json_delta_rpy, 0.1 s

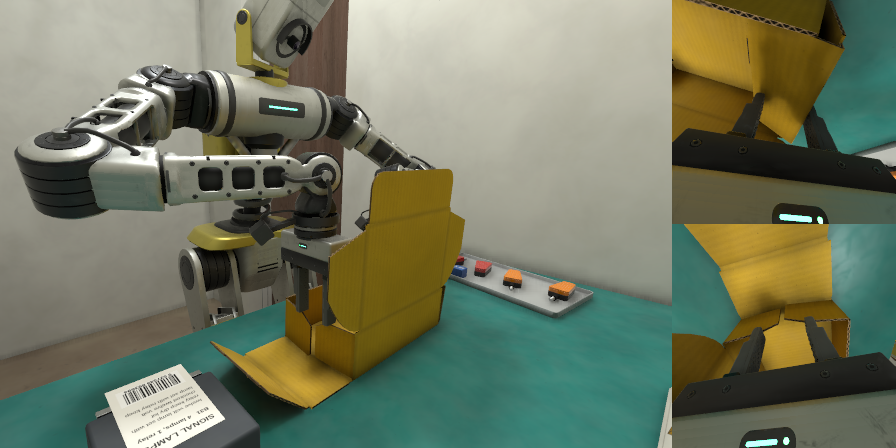R 377 -131 883, 2 0 -100, -100 -2 -2, 52. L 380 108 875, 39 -18 -90, 4 98 -17, 49. Base. Camera 751 -456 1129, -70 68 -22, 69 72 3

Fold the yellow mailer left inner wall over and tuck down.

{"right": {"grip": 0.48}, "left": {"position": {"x": 0.5, "y": 2.8, "z": -4.4}, "rotation": {"roll": 1.9, "pitch": -1.6, "yaw": 1.1}, "grip": 0.11}}
